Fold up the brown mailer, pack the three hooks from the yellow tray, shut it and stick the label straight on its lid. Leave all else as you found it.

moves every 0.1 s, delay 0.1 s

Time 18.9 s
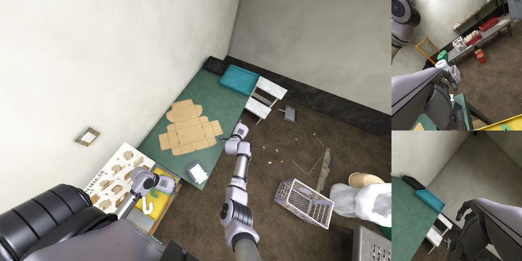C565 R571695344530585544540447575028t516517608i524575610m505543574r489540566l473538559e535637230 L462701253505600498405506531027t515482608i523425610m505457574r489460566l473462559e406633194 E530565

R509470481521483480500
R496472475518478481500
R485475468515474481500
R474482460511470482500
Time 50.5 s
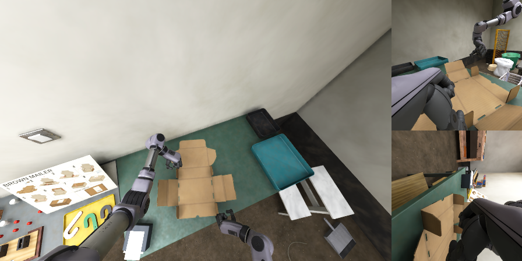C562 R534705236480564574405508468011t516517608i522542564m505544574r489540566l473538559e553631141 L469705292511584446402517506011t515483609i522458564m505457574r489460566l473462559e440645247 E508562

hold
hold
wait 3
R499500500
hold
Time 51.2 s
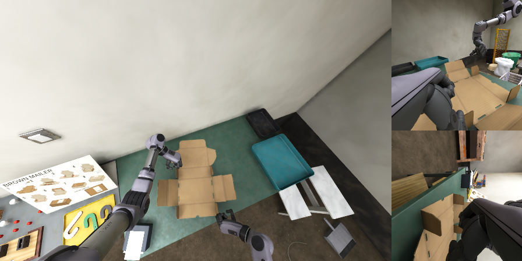C562 R534705237480564574405507468011t516517608i522542564m505544574r489540566l473538559e553631141 L469705292511584446402517505011t515483609i522458564m505457574r489460566l473462559e440645247 E508562

hold
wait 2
Lt500501504i499505512m500500504r500501501
Lt500508511i499500540m500497520r500502513l501502505
Lt500519515i501470559m500476542r500493537l500500526
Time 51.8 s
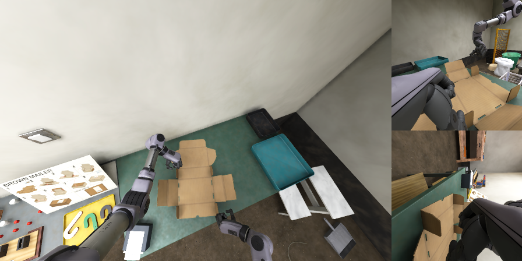C562 R533705237480564574405507468011t516517608i522542564m505544574r489540566l473538559e553632141 L469705292511584446402517505010t515485613i521464579m505457581r489461569l473463560e440645247 E508562

Lt500526510i504438548m500445545r497456553l496475546
Li505441522m500447529r495439542l489445541
Li504462500m500462509r496448519l488441519
Lt500504499i502485496m500482500r497470501
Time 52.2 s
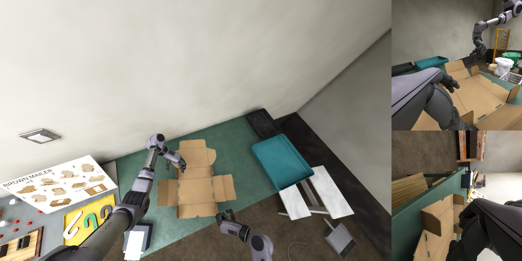C562 R533705237480564574405507468011t516517608i522542564m505544574r489540566l473538559e553632141 L469705292511584446402517505090t515509624i525404627m505406626r486414623l467427610e440645247 E508562

Lr499487498l496483494
Li500497499l498492496
Lr500497499
hold
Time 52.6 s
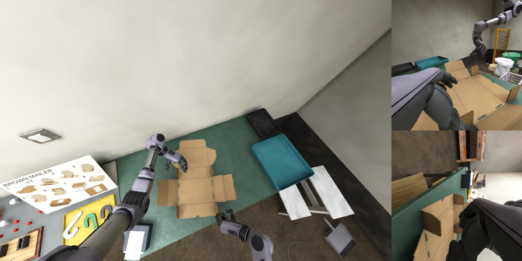C562 R533705237480564574405507468011t516517608i522542564m505544574r489540566l473538559e553632141 L469705292511584446402517505096t515512623i526394624m505394625r484395622l461399604e440645247 E508562

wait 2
Rt500500501i500498502
Rt500497506i499494520m500500508r500499503l500499500
Rt499488514i499507548m500506527r501499519l501497510
Rt499477514i502543559m500532546r499521547l499506534
Rt500474508i505561541m500554541r496555552l493535548
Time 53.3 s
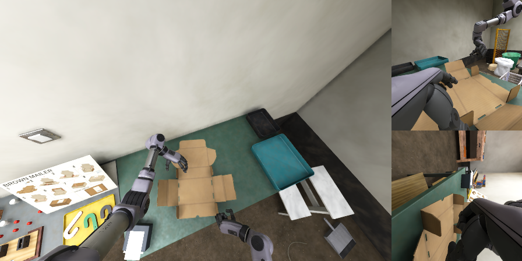C562 R533705237480564574405507468011t515514615i520536586m505543584r489538571l473536561e553632141 L469705292511584446402517505096t515512623i526394624m505394625r484394621l460398603e440645247 E508562

Ri505553514m500550523r495561536l488561534
Ri503527498m500530505r496547510
Ri501513497m500516500r498518498l494529497
Rr499509498l498511496
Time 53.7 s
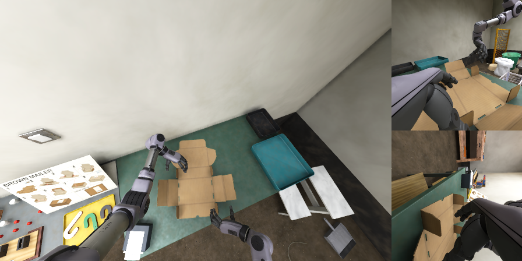C562 R533705237480564574405507468095t515488623i525600626m505597626r485598624l463589609e553632141 L469705292511584446402517505096t515512623i526394624m505394625r484394621l460398603e440645247 E508562

Rl498508496
Rl499505497
hold
hold
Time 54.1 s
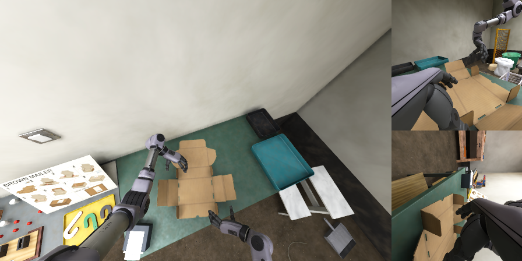C562 R533705237480564574405507468096t515488623i526605625m505606625r484607622l461601604e553632141 L469705292511584446402517505096t515512623i526394624m505394625r484394621l460398603e440645247 E508562

hold
hold
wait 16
R498511499t500507501i500497501m500497500r500497500l501496502 L499509499t500491501i499507501m500503500r500504500l500502501
R497522497t500511501i499494501m500494500r501493500l501493503 L499518498t500488501i499511501m500507500r501507500l501504503
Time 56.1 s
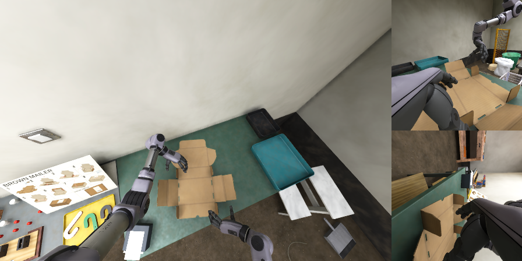C562 R533706237480564574405507468096t515488623i526605625m505606625r484607622l461599605e553632141 L469706292511584447402517505096t515512623i526394624m505394625r484394621l460398603e440645247 E508562

R496528496t500513501i499491501m500491500r501490500l502491504 L498522497t500486501i499513501m500510500r501510500l501507504
R497528497t500512500i499490500m500490500r501489500l502491502 L498522497t500488501i499511500m500511500r501511500l502507503
R497528497t500511500i499490500m500489500r501489500l502492501 L499522497t500488500i499510500m500511500r501511500l502507503
R496528497t499511500i499490500m500489500r501489500l502491500 L499522498t500488500i499510500m500511500r501511500l502507503
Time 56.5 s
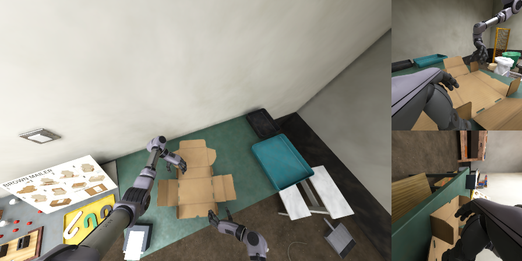C562 R532718235480564574405507468073t516505624i525592626m505594625r485593622l464585609e550635146 L468716291512583446402517505070t515494624i524412625m505407625r485408621l462407607e441643251 E508562

R497527496500500500500t499511500i499489500m500489500r501490500l502491500 L498522498t500488500i499511500m500511500r501511500l502508502
R497525497t500512500i499490500m500489500r501490500l502490500 L498521498t500489500i499511500m500511500r501511500l502510501
R498516498500500500500t500511500i499490500m500489500r501489500l502490500 L499513499500501500500t500490500i499511500m500511500r501511500l502510500
R499507499t500509500i499490500m500489500r501489500l502489500 L500505500t500491500i499511500m500511500r501511500l502510500
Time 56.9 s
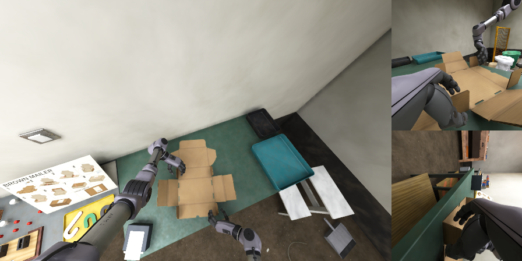C562 R530728234480564575405507468049t515517624i524581626m505581626r486582622l466575609e550638149 L468723290512583446402517505045t515482624i523423625m505419625r486420621l464417609e442640257 E508562

Rt500509500i499489500m500489500r501489500l502490500 Lt500492500i499511500m500511500r501511500l502510500
Rt500509500i499489500m500489500r501489500l501495500 Lt500491500i499510500m500511500r501511500l502510500
Rt500509500i499493500m500489500r501489500l501496500 Lt500493500i500505500m500511500r501507500l502510500
Rt500503500i499493500m500494500r501494499 Lt500497500i500504500m500505500r500505500
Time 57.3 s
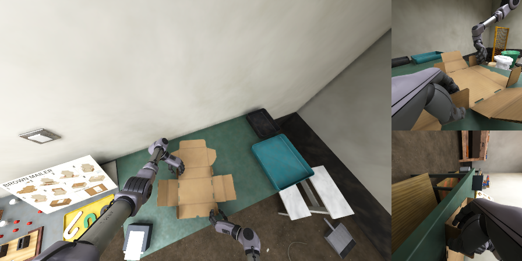C562 R530728234480564575405507469025t515528624i522568626m505568626r487568622l468564609e550638150 L468724290511583446402517506022t515471624i522436626m505433625r488434622l467430609e442638260 E508562

Rt500501500i500497500m500498500r500496499 Lt500501500i500501500m500501500r500503500l501505500
Rt501506498i499494498m500498499 Lt500495498i500505499m500501499l501504500
Rt500501500i500498500m500498500r500499500 Lt500499500i500501500m500502500l500502500
Rt500502499i500497499m500498499 Lt500499500i500501500m500501500r500501500l500501500
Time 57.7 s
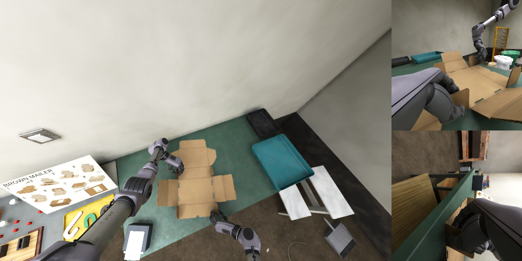C562 R530728234480564574405507468014t515533624i522561625m505563625r488562621l469562609e550638150 L468724290511584446402517506015t515468624i522440625m505437625r488438622l469437609e442638259 E508562

Rt500498501i500500501m500499500l500498500 Lt500502501r500501500l500502500
Rt500502501i500497500m500496500r500496500l501495500 Lt500498500i500504500m500503500r500504500l501505500
Ri500496500l501494500 Lt500496500i500505500m500505500r500505500l501505500
Rt500505500i499494500m500495500r500496500l501494500 Li500505500m500505500r500505500l501505500
Rt500506500i499495500m500495500r500496500l501494500 Lt500496500i499505500m500505500r500505500l501506500
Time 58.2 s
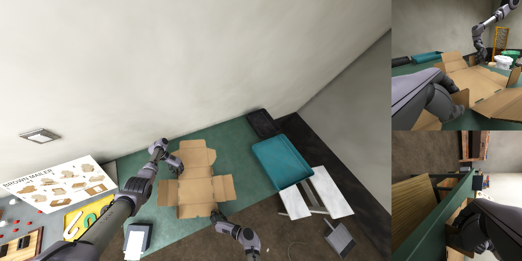C562 R530728234480564574405507468010t515534625i521559625m505559625r488559621l470558610e550638150 L468724290511583446402517506010t515467624i521443625m505440625r488441622l469441609e442638259 E508562

Rt500506500i499495500m500495500r500496500 Lt500496500i500505500m500505500r500505500l501506500
Rt500501500i500495500m500495500r500495500 Lt500496500m500505500r500505500
Rt501507497i500495498m500499499r501494500l501497500 Lt500499500i500502499m500503500r500504500
Rt502520491i499488494m500497497r501494500 Lt501487495i499508496m500502498r500505500l501503500
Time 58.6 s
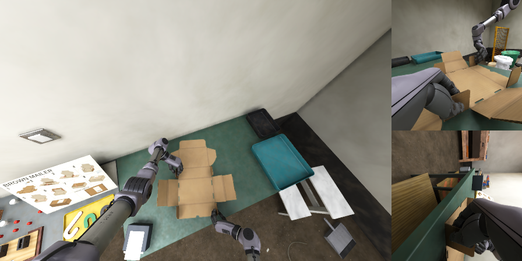C562 R530728234480564574405507468001t515538625i521555627m505553625r489554621l471553610e550638150 L468724290511583446402517506002t515463625i521447626m505446625r489447622l471447610e442638259 E508562

Rt504532484i499483491m500494496 Lt503475488i499515493m500505496
Rt504532483i498481490m500493496r500495498 Lt504467483i498519491m500507495
Rt504530484m500492496r500494497 Lt504470484r500506497
Ri498480490 Li498521491m500507497l500501500
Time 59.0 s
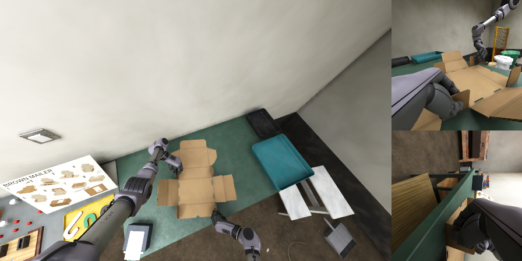C562 R530728234480564575405507469000t515542623i521554625m505553624r489550622l471550610e550638150 L468724290511583446402517506000t515460623i521447625m505448624r489450622l471450610e442638259 E508562

Rt504529485 Li498521490
Lt504471485
R500499500499500500500 L500500500501500500500
R499495502493500500500 L501498497506500501500
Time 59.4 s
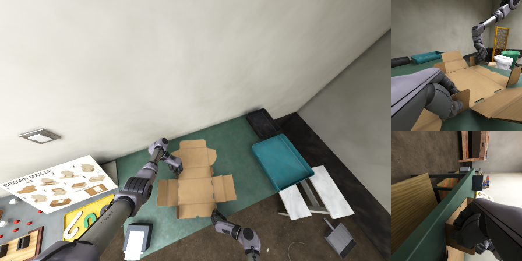C562 R530728234480564574405507468000t515541623i521554625m505552624r489550622l471550610e550638150 L468724290511583446402517506000t515460623i521447626m505449624r489451622l472451610e442638259 E508562

R499492505486500499500 L501496493512500501500
R499490506483501499500 L502496489515500501500
R499489508480501498500 L502496489518501501500
R499487513474500498500 L503495487522501501500
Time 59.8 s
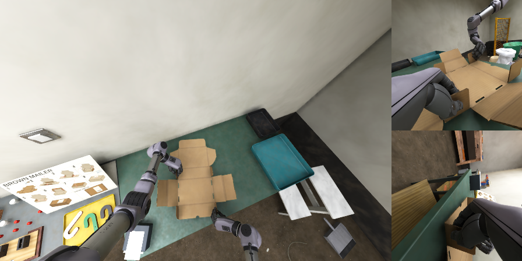C562 R530726235481577561405502468000t515541623i521554625m505552624r489549621l471550610e545640153 L468723288510591460401514509000t515460623i521447626m505449624r489452621l472451610e440648238 E508562

R499487518469500498500 L503495484525500501500
R498488521467501497500 L502497482527500502500i498522489m500504497r500502499
R497490522468501497500 L503498482527501502500
R496492523467500498500 L503500481528501501500
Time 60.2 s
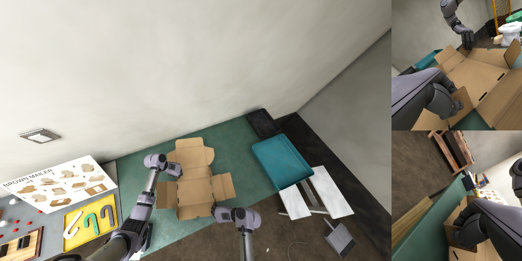C562 R530722239484594530405494469000t515541623i521554625m505552624r489550621l471550610e540645165 L468721284507599490401508512000t516460623i521447626m505450624r489454620l472451610e440652219 E508562

R497494524467500498500 L504502481528501501500
R496497525467501498500 L504504482528501501500t503470484m500503498r500500501
R496499525467501498500 L503505482528501502500
R496501524467500498500 L503508482528501502500
